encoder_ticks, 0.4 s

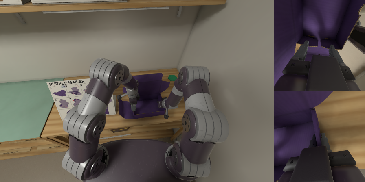R joints 4 26 42 107 -11 -27 -1, 457 -196 28, 51 5 -86, 14 -99 3, 17. L joints -24 33 18 100 0 30 -59, 417 29 85, 0 0 -100, -99 -13 0, 73. Torso joints 715. Base. Head 0 52. Camera 13 0 764, 62 0 -79, 0 -100 0
2089,2343,2531,3268,1927,1746,2031,17,1776,2421,2248,3187,2051,2388,1380,73,715,0,0,2048,2048,2640

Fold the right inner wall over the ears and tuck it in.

2090,2362,2541,3254,1934,1726,2023,17,1780,2434,2249,3178,2060,2392,1367,73,713,0,0,2048,2049,2640
